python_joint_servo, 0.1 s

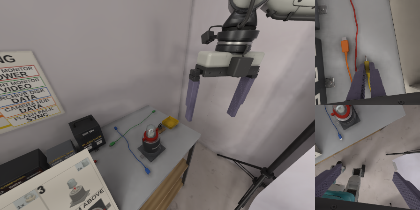R joints 144 43 -114 101 -50 98 -127, 387 -211 1210, 0 0 -100, 0 -100 0, 128. L joints 101 89 -132 92 -75 51 -60, 374 501 815, 16 -22 -96, -81 -59 0, 11. Torso joints 399. Base. Camera 159 -14 1392, 85 -13 -51, -16 -99 0
right.servo_j([2.512, 0.747, -1.984, 1.770, -0.876, 1.715, -2.212])
right.gripper.move(0.128)
left.servo_j([1.770, 1.555, -2.295, 1.600, -1.301, 0.887, -1.055])
left.gripper.move(0.011)
torso.move(0.399)
base.move(0.000, 0.000, 0.000)

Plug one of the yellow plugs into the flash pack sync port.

right.servo_j([2.512, 0.749, -1.984, 1.772, -0.876, 1.715, -2.212])
left.servo_j([1.809, 1.598, -2.236, 1.646, -1.353, 0.976, -0.996])
left.gripper.move(0.000)
